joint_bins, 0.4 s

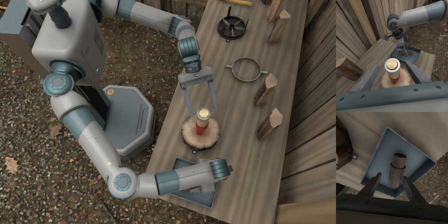R joints 78 50 -84 71 -94 104 9, 606 -481 57, -34 -7 -94, 21 -98 0, 74. L joints 67 2 -53 100 -124 79 14, 623 -221 277, 31 -69 -66, -91 -41 0, 90. Torso joints 629. Base. Camera 581 -627 1186, -10 39 -92, 99 12 -6

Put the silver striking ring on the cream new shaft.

142 151 141 166 133 126 144 147 145 139 149 149 152 154 141 180 128 128 128 128
